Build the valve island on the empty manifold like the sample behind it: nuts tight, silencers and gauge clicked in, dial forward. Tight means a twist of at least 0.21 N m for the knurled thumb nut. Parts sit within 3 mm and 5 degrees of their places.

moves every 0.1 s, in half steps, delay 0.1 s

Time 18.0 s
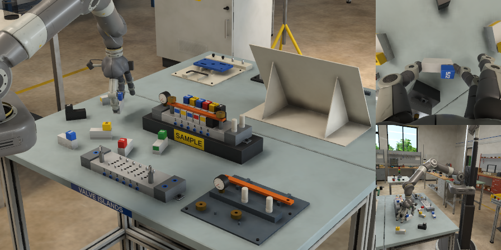C524 R429711775501600500512500599068t500451676i530599675m500542678r470599675e419592689

R516460394499516501500
R520484380499520501500
R520498375499520501500
R520500375499520501500
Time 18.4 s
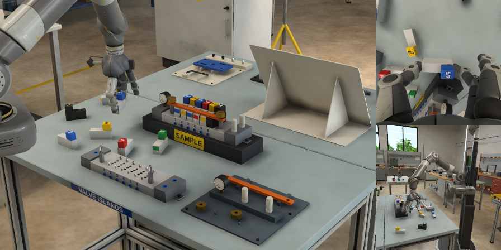C524 R433702750501600500525499597068t500451676i530599675m500542678r470599675e423574674

R520498375499520501500e511450424
R520498378499520501500
R520500378499518501500
R520500378499518501500
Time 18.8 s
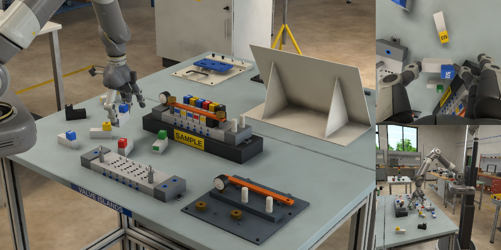C524 R437702723501600500539499592068t500451676i530599675m500542678r470599675e424562657

R518498376499520501500
R520498378499520501500
R520498378499520501500
R518500379499518501500
